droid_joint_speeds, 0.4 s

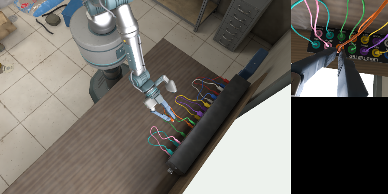R joints 31 42 119 -21 -44 15, 636 -297 142, 86 -23 -47, 31 94 12, 10. Torso joints 258. Base. Camera 657 -610 1067, -18 34 -92, 87 50 1

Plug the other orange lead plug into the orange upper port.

[0.02, 0.28, -0.51, -0.61, 0.13, 0.35, 0.92, 0.000, 0.000, 0.000, 0.000]
